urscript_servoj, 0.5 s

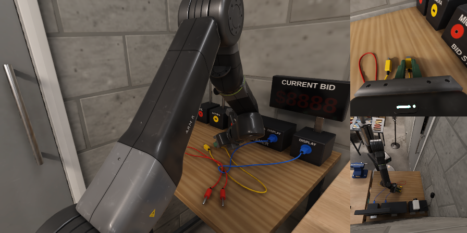R joints 24 54 73 68 46 73, 684 -145 15, 63 45 -63, 58 -82 0, 16. Torso joints 464. Base. Camera -74 -157 420, 91 23 -35, 23 -97 -5
servoj([0.4228, 0.9345, 1.2748, 1.1816, 0.8040, 1.2807])
rq_move(218)
set_torso([0.464])
set_base([0.000, 0.000, 0.0000])

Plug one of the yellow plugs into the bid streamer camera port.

servoj([0.4126, 0.8623, 1.3018, 1.1629, 0.7640, 1.3727])
rq_move(235)
set_base([0.000, 0.000, -0.0003])
